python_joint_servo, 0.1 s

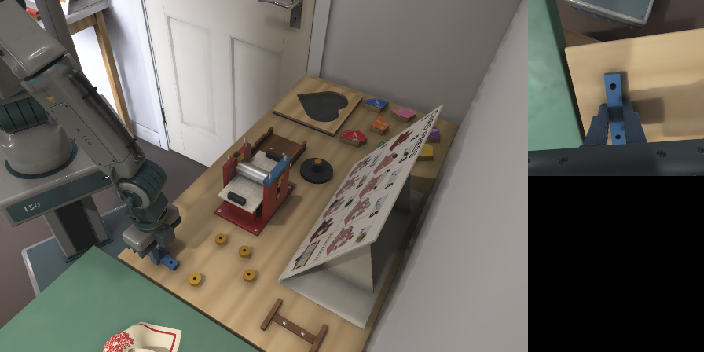R joints 0 32 21 123 -23 29 18, 455 125 12, -1 -1 -100, -36 93 -1, 17. Torso joints 471. Base. Camera 963 11 753, -56 42 -71, 58 82 3
arm.servo_j([-0.007, 0.556, 0.360, 2.145, -0.405, 0.512, 0.309])
arm.gripper.move(0.017)
torso.move(0.471)
base.move(0.000, 0.000, 0.000)

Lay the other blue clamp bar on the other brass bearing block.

arm.servo_j([0.013, 0.536, 0.386, 2.138, -0.398, 0.543, 0.269])
arm.gripper.move(0.000)
